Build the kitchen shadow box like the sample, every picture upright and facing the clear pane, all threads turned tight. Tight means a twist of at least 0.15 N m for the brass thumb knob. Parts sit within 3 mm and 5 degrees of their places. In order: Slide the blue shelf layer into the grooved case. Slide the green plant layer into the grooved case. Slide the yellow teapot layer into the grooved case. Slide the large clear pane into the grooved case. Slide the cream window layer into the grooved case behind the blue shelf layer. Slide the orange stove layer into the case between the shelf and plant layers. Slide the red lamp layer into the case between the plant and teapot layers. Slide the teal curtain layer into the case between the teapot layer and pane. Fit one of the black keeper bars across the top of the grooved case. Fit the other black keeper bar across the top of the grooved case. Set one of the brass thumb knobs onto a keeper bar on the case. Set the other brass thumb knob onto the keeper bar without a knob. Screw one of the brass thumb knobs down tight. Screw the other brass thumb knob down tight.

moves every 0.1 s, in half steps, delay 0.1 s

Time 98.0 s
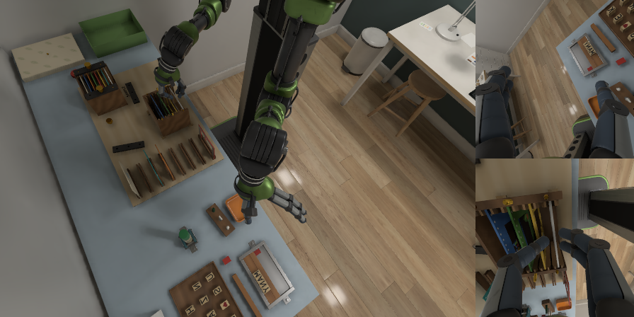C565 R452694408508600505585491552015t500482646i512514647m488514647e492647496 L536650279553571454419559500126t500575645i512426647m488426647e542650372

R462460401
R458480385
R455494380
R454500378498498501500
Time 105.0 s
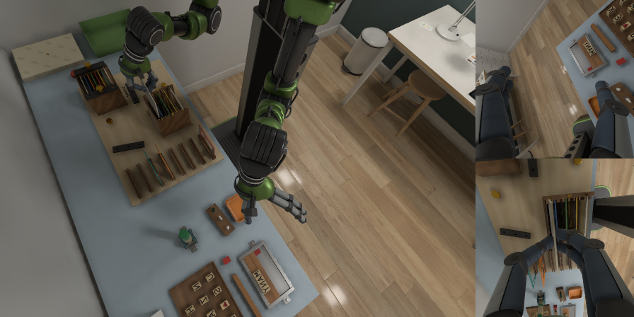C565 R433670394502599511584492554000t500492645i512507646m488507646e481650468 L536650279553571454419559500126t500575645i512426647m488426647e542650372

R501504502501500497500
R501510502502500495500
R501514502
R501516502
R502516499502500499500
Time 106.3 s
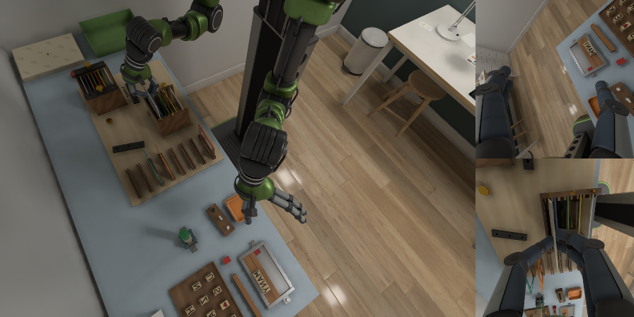C565 R433678395507599510584489554000t500492645i512507646m488507646e483650471 L536650279553571454419559500126t500575645i512426647m488426647e542650372

R500554504
R501552502
R502550504
R502542504
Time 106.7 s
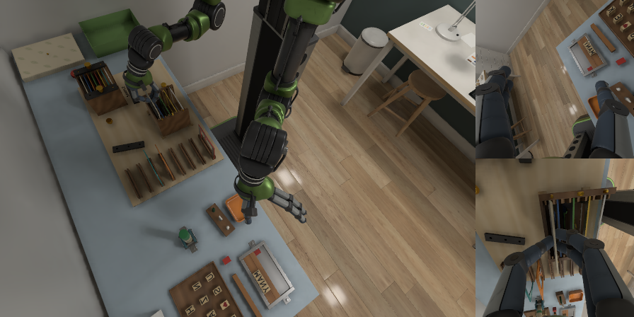C565 R432689396509599506583489554000t500492645i512507646m488507646e485650474 L536650279553571454419559500126t500575645i512426647m488426647e542650372

R501530502
R501516502
R501506502
hold
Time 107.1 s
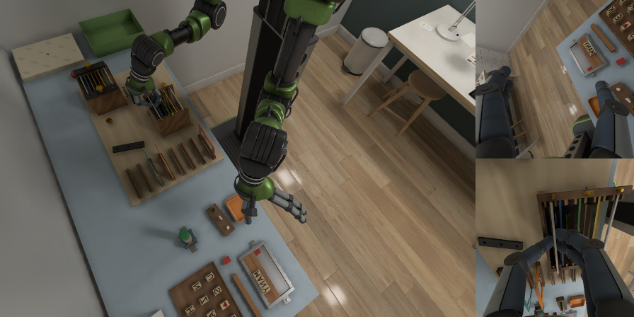C565 R432695396509599506583489554000t500492645i512507646m488507646e486650476 L536650279553571454419559500126t500575645i512426647m488426647e542650372

hold
Rt500504498i500496498m500496498
Rt500500501i500499500m500499500
Rt500498500i500501500m500501500
Rt500497500i500503500m500503500
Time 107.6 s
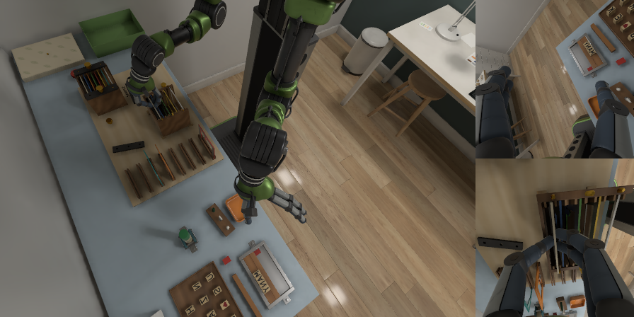C565 R432695396509599506583490554000t500492645i512508647m488508646e486650476 L536650279553571454419559500126t500575645i512426647m488426647e542650372

Rt500495500i500504500m500504500
Rt500494501i500505500m500505500
Rt500493501
Rt500492502
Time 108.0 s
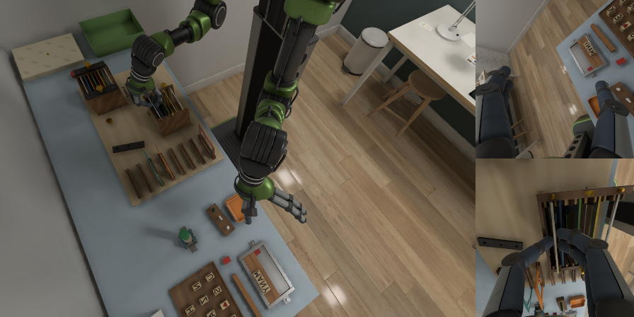C565 R432695396509599506583490554006t500490644i512513647m488512646e486650476 L536650279553571454419559500126t500575645i512426647m488426647e542650372

Rt500491502
Rt500491502
R501486497t500491502
R502460490t500491502
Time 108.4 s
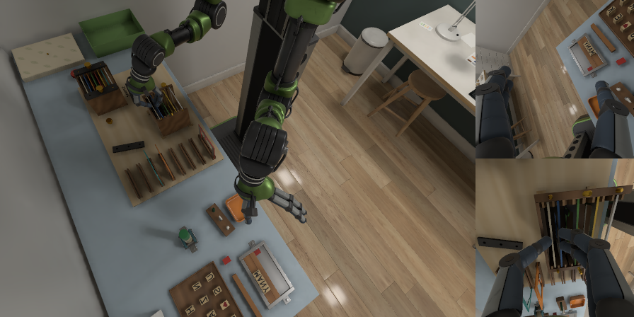C565 R432695396509599506583490554011t500486644i512514647m488514646e486650476 L536650279553571454419559500126t500575645i512426647m488426647e542650372

R508446468t500492502
R520450435t500501500
R530468407t500505500
R535484389498500501500
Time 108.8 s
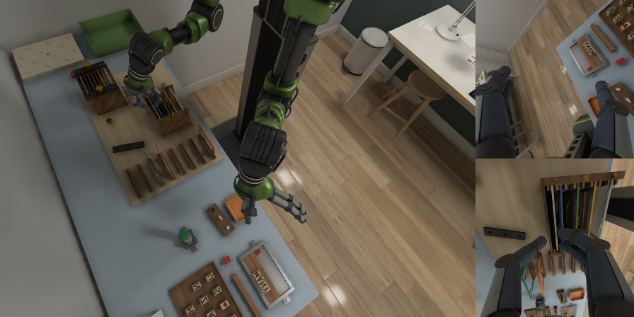C565 R434687388508599506583490554017t500480646i512514647m488514646e483650471 L535650279553571454419559500126t500575645i512426647m488426647e542650372

R537496384
R538500381
R538502381498500501500
R537504382
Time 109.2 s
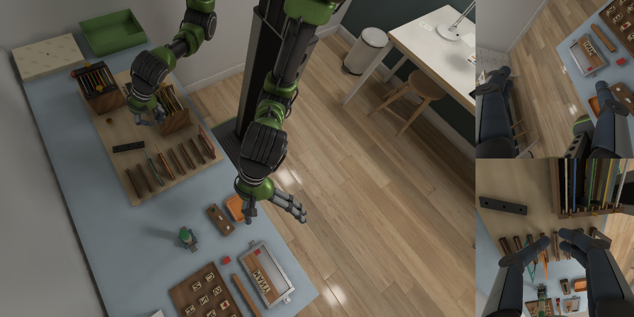C565 R440686367508600505584490554013t500484646i512514647m488514646e478649456 L536650279553571454419559500126t500575645i512426647m488426647e542650372

R536510387497500503500
R534518392
R530526413
R521532441
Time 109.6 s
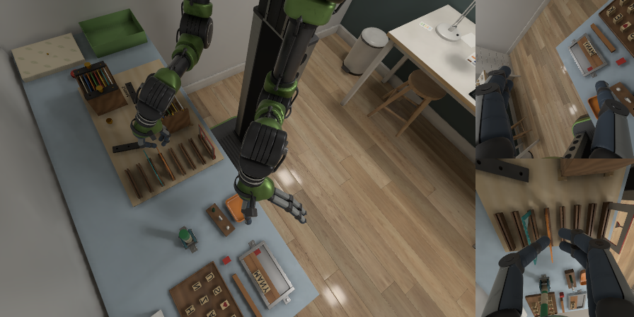C565 R446689347507600505584492554013t500484646i512514647m488514646e476644440 L536650279553571454419559500126t500575645i512426647m488426647e542650372

R511534469
R504528490
R502520499
R499512503
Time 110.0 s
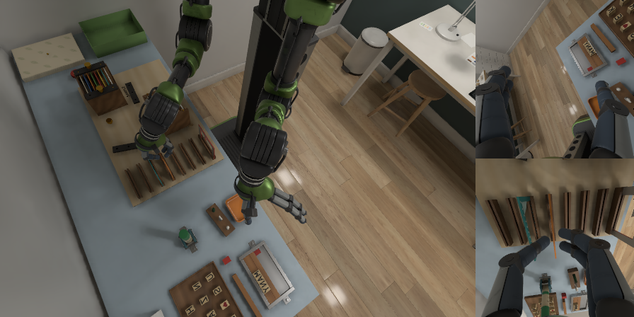C565 R448694341507600505584492554013t500484646i512514647m488514646e476642433 L536650279553571454419559500126t500575645i512426647m488426647e542650372

R499508503
hold
hold
R502498504
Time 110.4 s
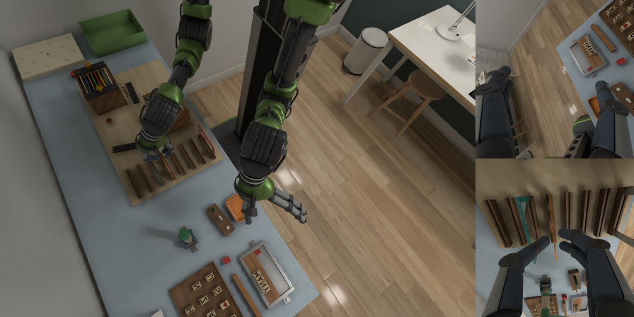C565 R448696341507600504584492554013t500484646i512514647m488514646e476642433 L536650279553571454419559500126t500575645i512426647m488426647e542650372

R502498504
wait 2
R497508508500502500500
R495518513
R494524516
R495524513t500505500i500495500m500496500
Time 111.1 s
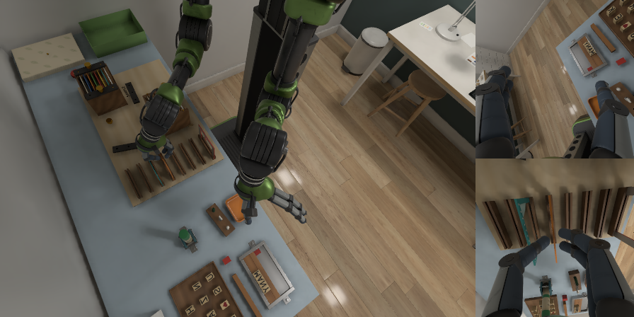C565 R448697342507600504584492554013t500484646i512514647m488514646e476642434 L536650279553571454419559500126t500575645i512426647m488426647e542650372

R498518510t500506500m500495500
R499514507t500506500i500494500
Rt500506500i500494500m500495500
Rt500506500i500494500m500495500
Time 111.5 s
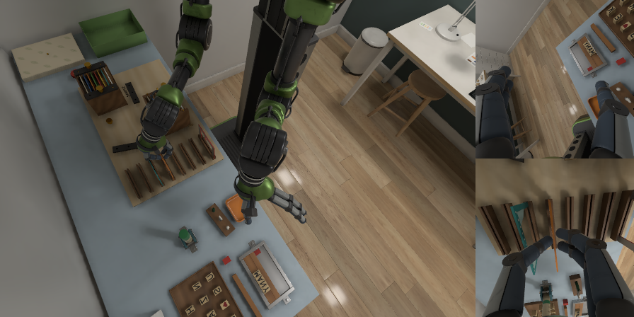C565 R447701343507600504584492553004t500489646i512510647m488510647e476642435 L536650279553571454419559500126t500575645i512426647m488426647e542650372

R501500502t500501499i500499499m500495500
Rt500504498i500497498m500498499
Rt500508495i500494496m500496497
Rt500513494i500491496m500493496
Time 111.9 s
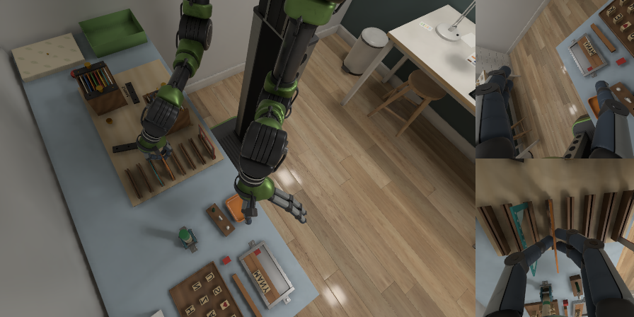C565 R447702343507600504584492553000t500491646i512508647m488508647e476642435 L536650279553571454419559500126t500575645i512426647m488426647e542650372

hold
R501482502
R501452502t500510496
R502416504
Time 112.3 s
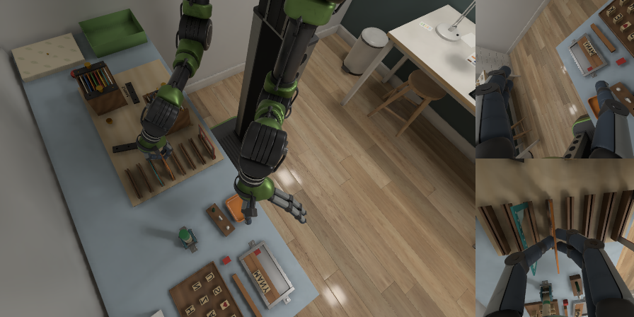C565 R447701343507600504584492553000t500492645i512508646m488508646e476642435 L536650279553571454419559500126t500575645i512426647m488426647e542650372

R500388504
R498374516
R496372532
R493388560
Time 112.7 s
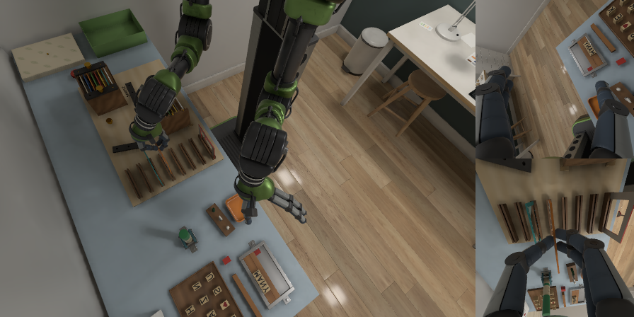C565 R447681344506600504584493553000t500492645i512508646m488508646e476642434 L536650279553571454419559500126t500575645i512426647m488426647e542650372

R489410587503500501500
R484440611506500504500
R483466627508500503500
R481488634508500503500
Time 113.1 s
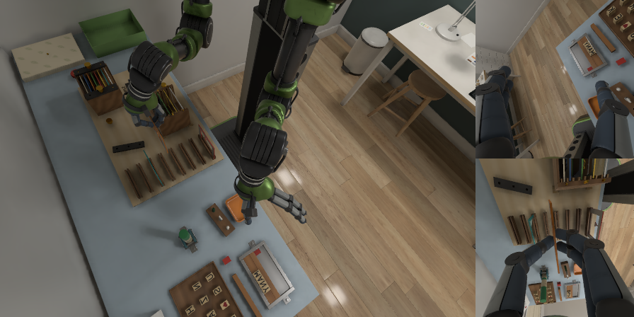C565 R445667356506600505584493554000t500492645i512508646m488508646e476645441 L536650279553571454419559500126t500575645i512426647m488426647e542650372

R480500637508500503500
R481504634506500504500
R482504632506500504500
R484504616505500502500
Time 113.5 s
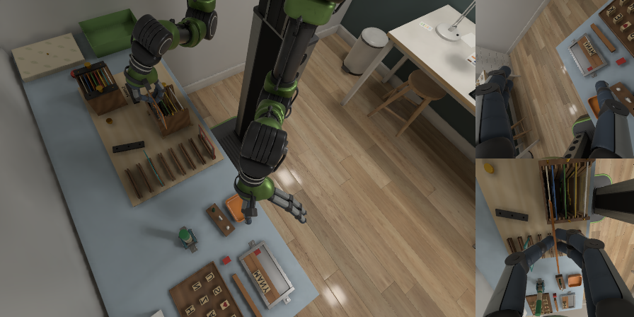C565 R441666383503600509584493553000t500492645i512508646m488508646e479649457 L536650279553571454419559500126t500575645i512426647m488426647e542650372

R487502592505500502500
R493506560
R496512532
R498516512
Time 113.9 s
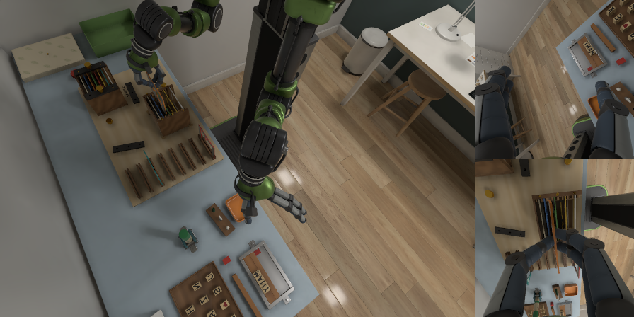C565 R439667398502599511584492553000t500492645i512508646m488508646e483650470 L536650280553571454419559500126t500575645i512426647m488426647e542650372

R500514504
R501510502
R501508502
hold
